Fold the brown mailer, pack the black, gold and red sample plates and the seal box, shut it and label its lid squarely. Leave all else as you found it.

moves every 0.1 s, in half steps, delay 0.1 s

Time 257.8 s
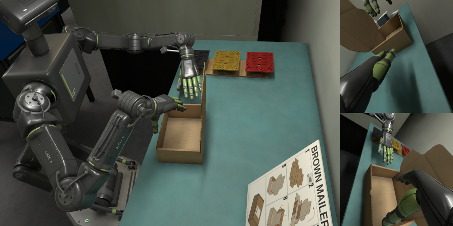C544 R479673418509599511563486577096t515488623i521601626m504606625r488606621l472604602e417668347 L499703493500599486495514599029t555396574i527357597m504346602r482355597l460380589e438677558

Lt501501500
Lt518514506i499503503m500502502r500501500
Lt530543520i497507506m500508505r501503502l501497496
Lt518577535i495511508m500514506r503505503l504496496
Lt479598535i496510507m500518504r504510505l507496495
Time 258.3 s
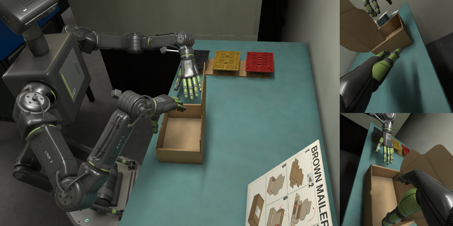C544 R479673418509599511562486577096t515488623i521601626m504606625r488606621l472604602e417668347 L499703493500599486495514599041t573411582i526360600m504350604r482356598l461380589e438677558

Lt437596515m500510500r504510505l507496496
Lt442565497i499503502m500506499
Lt464534489m500503500r501503501
Lt486512492
Lt495504496m500502500
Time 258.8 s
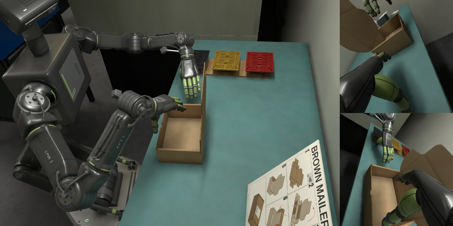C544 R479673418509599511562486577096t515488623i521601626m504606625r488606621l472604602e417668347 L499703493500599486495514599096t521532611i521370607m504368608r487368605l468375584e438677558

Lt497501497
R492502507501498498500 L496496511503492499500
R475514529506492497500 L489494549509470500500
R459526553510486494500 L483492584513448501500
R452530563513484493500 L481488601513438501500
